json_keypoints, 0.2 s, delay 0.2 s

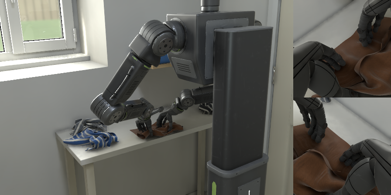R 425 -52 815, -3 27 -96, 98 21 3, 62, tips 12 -1 103, 18 73 106, 3 74 105, -10 78 102, -23 75 92. L 424 36 818, -2 -27 -96, -98 21 -3, 47, tips 13 -10 104, 18 -69 105, 3 -69 105, -11 -70 103, -23 -72 92. Base. Camera -798 792 1420, 82 -50 -29, -53 -85 -3
{"right": {"points": [428.3, -83.7, 930.3, 384.9, -60.3, 813.5, 464.6, -43.1, 815.8], "thumb": [12.4, -0.8, 103.5], "index": [17.6, 73.2, 105.5], "middle": [3.4, 73.7, 105.3], "ring": [-10.4, 78.5, 102.0], "little": [-23.2, 74.6, 91.5]}, "left": {"points": [426.8, 67.6, 933.7, 391.4, 42.6, 816.9, 457.0, 28.8, 819.2], "thumb": [12.6, -9.6, 104.5], "index": [17.6, -69.2, 105.5], "middle": [3.2, -69.3, 105.4], "ring": [-10.6, -69.7, 102.5], "little": [-23.5, -72.1, 92.0]}, "base": [0.0, 0.0, 0.000]}

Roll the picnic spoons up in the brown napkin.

{"right": {"points": [429.4, -82.8, 945.8, 384.9, -59.3, 829.4, 465.4, -42.6, 831.0], "thumb": [12.9, 1.3, 104.5], "index": [17.6, 76.1, 105.5], "middle": [3.4, 75.7, 105.2], "ring": [-10.4, 76.9, 102.0], "little": [-23.3, 77.5, 91.2]}, "left": {"points": [429.3, 67.5, 949.8, 387.1, 42.9, 833.6, 462.6, 27.1, 835.1], "thumb": [12.5, -4.8, 104.5], "index": [17.6, -74.2, 105.5], "middle": [3.2, -73.8, 105.4], "ring": [-10.6, -75.4, 102.6], "little": [-23.0, -76.4, 91.1]}}
